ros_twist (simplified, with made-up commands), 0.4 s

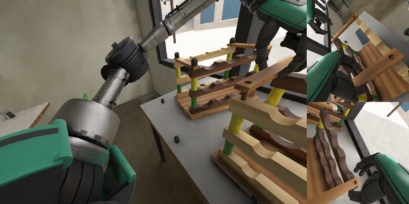R 496 -247 1111, 1 -1 -100, 90 43 0, 41, tips 14 19 125, 24 75 125, 6 74 125, -10 40 66, -21 39 60. L 530 89 1078, 5 -2 -100, 29 96 0, 23, tips 16 -27 124, 24 -65 125, 6 -65 125, -10 -42 56, -22 -42 51. Base. Head 50 24. Camera 173 71 1204, 46 70 -55, 74 -64 -19

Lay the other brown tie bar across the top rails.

right_twist: {linear: {x: 0.000, y: 0.000, z: 0.000}, angular: {x: 0.00, y: 0.00, z: 0.00}}
right_gripper: {position: 0.041}
right_thumb: {thumb_x: 0.000, thumb_y: 0.000, thumb_z: 0.000}
right_index: {index_x: 0.000, index_y: 0.000, index_z: 0.000}
right_middle: {middle_x: 0.000, middle_y: 0.000, middle_z: 0.000}
right_ring: {ring_x: 0.000, ring_y: 0.000, ring_z: 0.000}
right_little: {little_x: 0.000, little_y: 0.000, little_z: 0.000}
left_twist: {linear: {x: -0.001, y: 0.000, z: -0.024}, angular: {x: 0.00, y: 0.00, z: 0.00}}
left_gripper: {position: 0.008}
left_thumb: {thumb_x: 0.000, thumb_y: 0.000, thumb_z: 0.000}
left_index: {index_x: 0.000, index_y: 0.000, index_z: 0.000}
left_middle: {middle_x: 0.000, middle_y: 0.000, middle_z: 0.000}
left_ring: {ring_x: 0.000, ring_y: 0.000, ring_z: 0.000}
left_little: {little_x: 0.000, little_y: 0.000, little_z: 0.000}
cmd_vel: {linear: {x: 0.000, y: 0.000}, angular: {z: 0.000}}
head: {pan: 0.00, tilt: 0.00}
